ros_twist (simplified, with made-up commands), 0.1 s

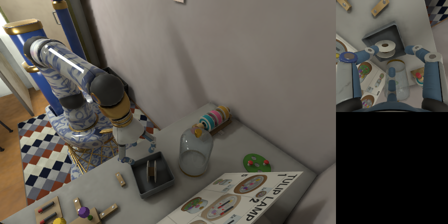R 572 12 135, 12 10 -99, -26 96 7, 63, tips 0 -40 147, 34 20 147, -34 20 146. Camera 863 -148 611, -50 53 -69, 73 68 -1

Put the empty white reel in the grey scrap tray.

twist: {linear: {x: -0.162, y: 0.000, z: 0.120}, angular: {x: 0.00, y: 0.00, z: 0.00}}
gripper: {position: 0.070}
thumb: {thumb_x: 0.000, thumb_y: 0.000, thumb_z: 0.000}
index: {index_x: 0.000, index_y: 0.000, index_z: 0.000}
middle: {middle_x: 0.000, middle_y: 0.000, middle_z: 0.000}
